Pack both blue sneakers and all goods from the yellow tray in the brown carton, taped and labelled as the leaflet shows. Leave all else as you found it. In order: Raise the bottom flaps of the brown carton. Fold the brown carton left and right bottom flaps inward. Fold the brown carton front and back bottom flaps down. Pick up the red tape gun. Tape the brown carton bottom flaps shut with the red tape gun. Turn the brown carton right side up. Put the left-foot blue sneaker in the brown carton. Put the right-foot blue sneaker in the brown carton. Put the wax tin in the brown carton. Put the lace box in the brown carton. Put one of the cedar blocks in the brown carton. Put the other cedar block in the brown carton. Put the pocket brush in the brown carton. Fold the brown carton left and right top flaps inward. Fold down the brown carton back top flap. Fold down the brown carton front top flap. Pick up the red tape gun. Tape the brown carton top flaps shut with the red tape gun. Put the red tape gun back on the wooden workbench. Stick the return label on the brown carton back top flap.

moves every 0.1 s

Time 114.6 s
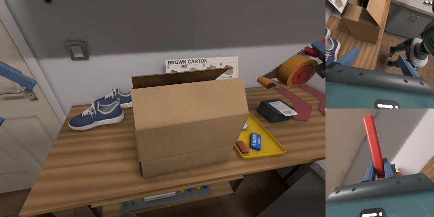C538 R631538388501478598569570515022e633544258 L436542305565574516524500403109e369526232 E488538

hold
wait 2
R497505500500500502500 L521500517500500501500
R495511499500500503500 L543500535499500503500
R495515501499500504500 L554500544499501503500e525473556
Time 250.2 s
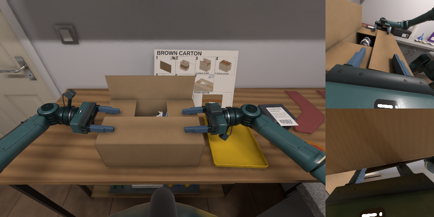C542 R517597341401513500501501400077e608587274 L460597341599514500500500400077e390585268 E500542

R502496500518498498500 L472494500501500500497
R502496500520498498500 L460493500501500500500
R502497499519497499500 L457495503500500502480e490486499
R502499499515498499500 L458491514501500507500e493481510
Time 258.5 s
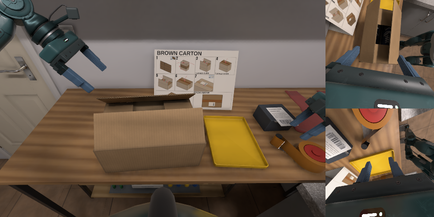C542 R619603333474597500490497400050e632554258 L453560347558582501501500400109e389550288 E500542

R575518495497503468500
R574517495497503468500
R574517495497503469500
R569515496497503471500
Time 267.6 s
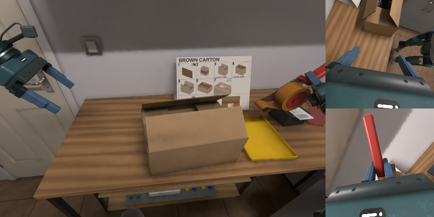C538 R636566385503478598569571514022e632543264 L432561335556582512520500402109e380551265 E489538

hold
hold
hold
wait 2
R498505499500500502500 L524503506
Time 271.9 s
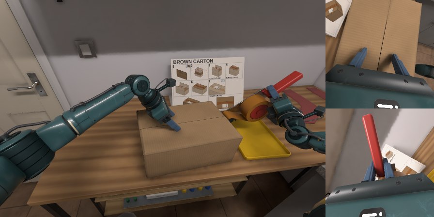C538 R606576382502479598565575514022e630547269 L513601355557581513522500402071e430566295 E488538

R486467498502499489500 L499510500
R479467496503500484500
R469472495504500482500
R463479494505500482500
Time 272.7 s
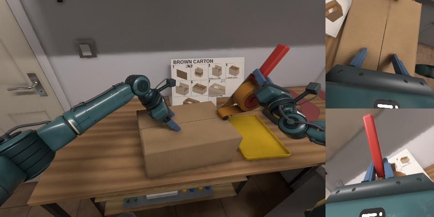C538 R583557376491470595591536520022e631545269 L513601356557581513522500402071e431566295 E488538

R458495493503499480500
R458497493503499480500
R458500493503499481500
R457502493503500481500 L499508499
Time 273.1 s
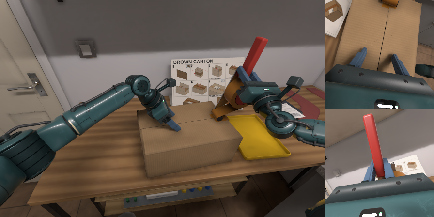C538 R566552372483468593597510522022e629549273 L514601356557581513522500402071e431566295 E488538

R457504493502500481500 L495500497500500501500
R456507493502499482500e492512518 L490488494500500500500
R456509492502499483500e490513520 L482466491500500498500
R456511492501499484500 L476446488501500496500
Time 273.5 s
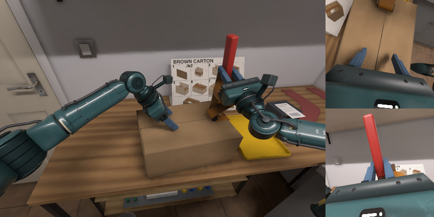C538 R548549368475467591596483521022e625554280 L510594353558581513522500402072e425564294 E488538

R457513492501499485500 L471434485501500495500e465476495
R458514492501499486500 L469426483501500495500
R458516492500499486500 L467422482501501495500
R458517492500499487500 L467424481501501495500
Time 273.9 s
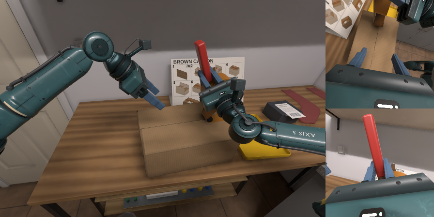C538 R530551364467470589589459519022e619560289 L497564346563576515522501402072e411554291 E488538

R459519493500500487500 L470430483500501495500
R460519493500500488500 L474439485500501495500
R462519493500499490500 L481455489e489479495
R463519493500499491500 L488470493500500498500e492485496
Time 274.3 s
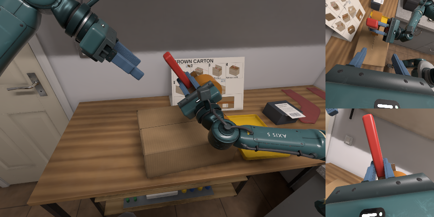C538 R513555361461474588578439516022e609566298 L486539339568572515522500402072e405544289 E488538

R465518493500499492500 L495485498
R465517494500499494500 L501496501
R465515494499500496500 L507501502
R465514493499500497500 L509501503500500501500
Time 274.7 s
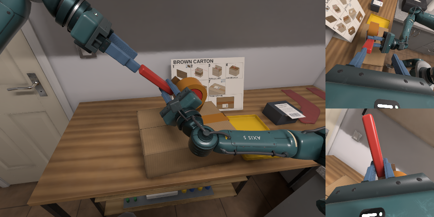C538 R499560357458477588567427513022e598571305 L486535338569571515522500402072e405542289 E488538

R464513493499499498500e466512516 L511500503500500502500
R463512493499499499500 L513500503499500503500
R462511493498500500500 L515501503499500503500
R462510492498500500500 L515501504499500503500
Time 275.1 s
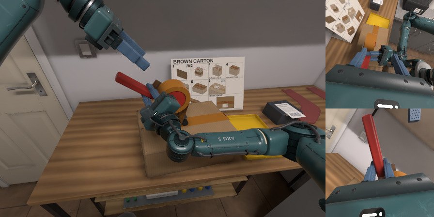C538 R484562354456479587561421512022e583575312 L491535340566574515522500402072e410539291 E488538

R463510492499499501500 L514501504499500503500
R463509492499499501500 L515501504500500504500
R463509492498499501500 L516505505499500506500
R462508492498500502500 L516511506498500507500
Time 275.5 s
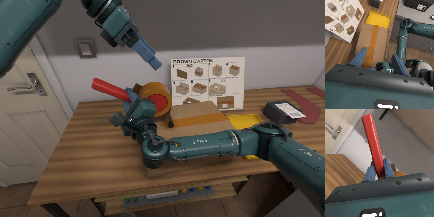C538 R468564350455481587556418512022e568578315 L497536341561578513522500402072e416535294 E488538

R463508493499500502500 L518518509498500509500
R465508493499500502500 L519525511498500512500
R468508493498499502500 L519532511498500513500
R471508494498499501500 L517535511497500513500e528495505
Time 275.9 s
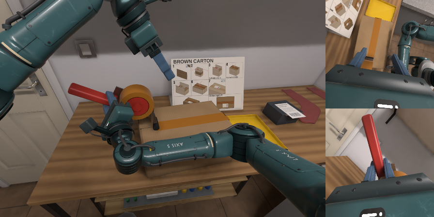C538 R454565347454482587553416511022e553579315 L505546345548587510521500402072e428533297 E488538

R475509495499500501500 L512537511497500513500
R478509495499500501500 L508537509498499512500
R480511496499499500500 L505541507498499510500
R481512496499499499500 L502544507498500509500
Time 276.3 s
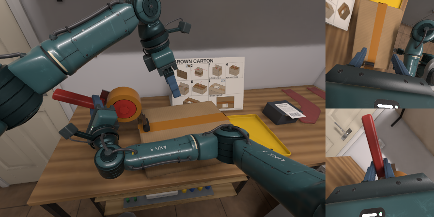C538 R444568345453484587548413510022e544579314 L509562349531595507522500402072e438534299 E488538

R478515496500500497500 L500549507498500509500
R475518495500500495500 L499552507498500509500
R476520495500500494500 L499553506499500508500
R481520495500500495500 L500550505499500507500e513518500
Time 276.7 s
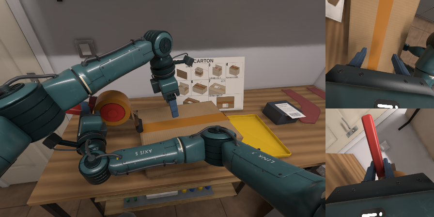C538 R435573343452487587537407507022e535579312 L509584352519598504522500402072e444543299 E488538

R488519497500499496500 L500543503499500505500e510514500
R495516499500500496500 L500534502500500504500
R498512500501500496500 L500526501
R499510499501500496500 L500518500
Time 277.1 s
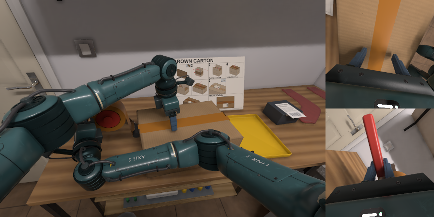C538 R431580342451489586533406507022e532581310 L509599353513599503521500402072e447548299 E488538

R502507500 L500513500
R505503501 L500509500
R508502503
R510503504
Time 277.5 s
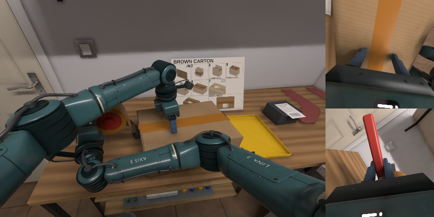C538 R432581342449489586533406508022e534581310 L509602353514599504521500402072e447550299 E488538

R509505505
R507507505e502497502
R505510504502502495500
R504512504
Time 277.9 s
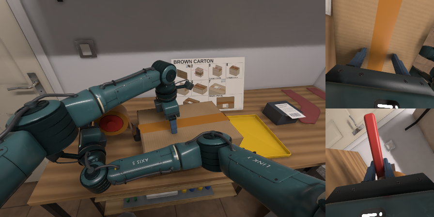C538 R433584342450489586534406508022e535582310 L509602353514599504521500402072e448550299 E488538

R504515504501502494500
R504517504
R505519504501502494500
R505519503502501494500
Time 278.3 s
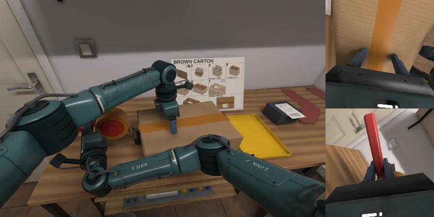C538 R432590342449490586532406508022e534584308 L509602353514599504521500402072e448550299 E488538

R505514504
R505507504501502495500
hold
hold
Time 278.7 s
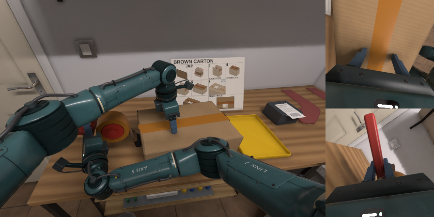C538 R432593342449490585531405507023e534585308 L509602353514599503521500402072e448550299 E488538

R497488502499502505500
R488476501497502514500 L500506500
R481472496497500518500 L499498499500500498500
R484478497497500517500 L499486497501500495500
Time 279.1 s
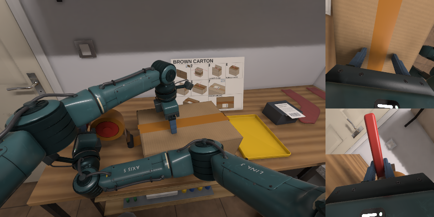C538 R427586341453485587547412510023e528585305 L509602353514599503521500402072e446550299 E488538

R487482497497500514500 L499464495502500491500
R490484497498500512500 L498446493503500489500
R492488497499500509500 L496434491503500486500e469480499
R493492499499500506500 L496428490503500484500e468480496
